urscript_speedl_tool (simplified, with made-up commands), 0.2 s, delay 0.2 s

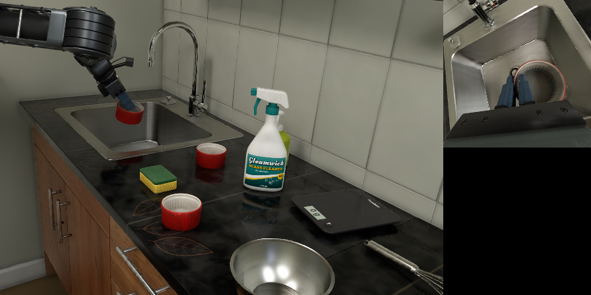R -279 425 1399, 47 79 38, 43 17 -89, 12. Camera 1370, 3 37 93, 100 -8 0

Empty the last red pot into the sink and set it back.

speedl(in_tool([0.005, -0.012, -0.017, 0.36, -0.49, 0.42]), a=5)
rq_move(254)
